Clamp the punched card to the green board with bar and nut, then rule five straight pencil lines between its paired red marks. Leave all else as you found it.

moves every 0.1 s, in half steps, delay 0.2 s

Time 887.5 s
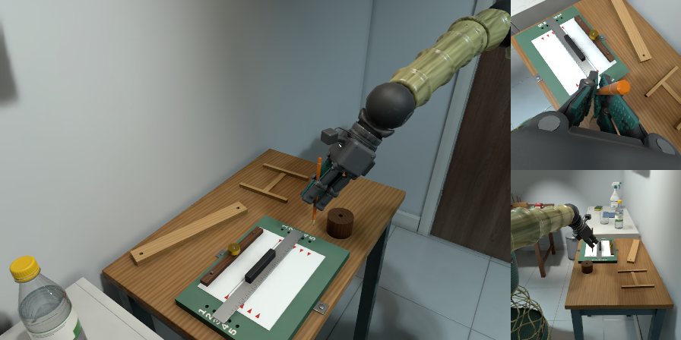C532 R528614408441580489496511599006e654549490

R549496526513530499500e527464486
R544500524511528500500e520470486
R534506517509522500500e511480491
R520518511506512499500
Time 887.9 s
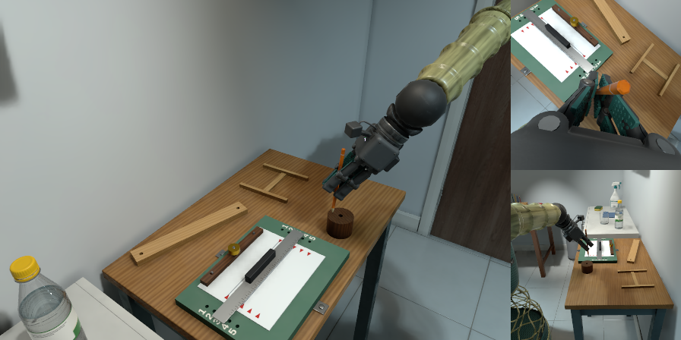C532 R540612414440580507516504599006e662542488

R506524504
R500520500
hold
hold
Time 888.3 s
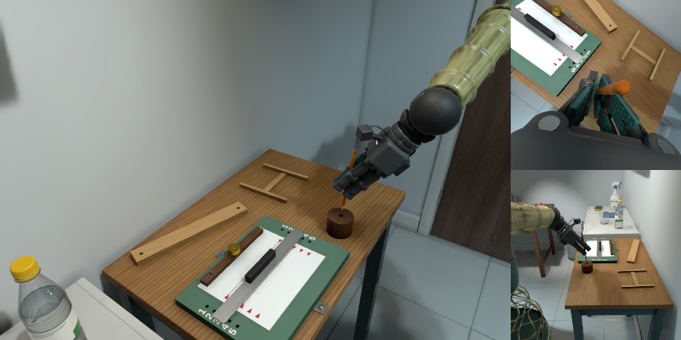C532 R545616417441579516526500596006e663540487

hold
hold
R500502500
R500506500501502502500
R500510500
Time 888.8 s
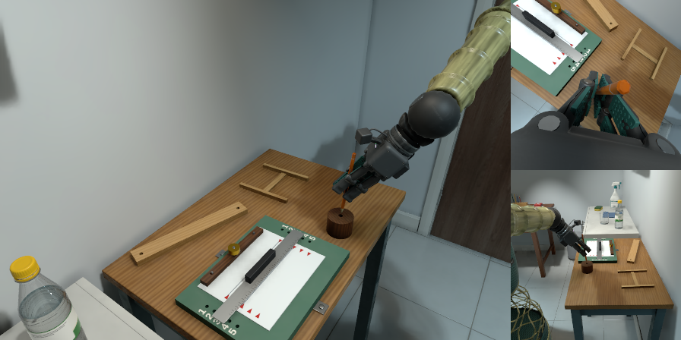C532 R545617417441579516526500596006e663540487

R499510498
R499510498
R498510501
R498512501
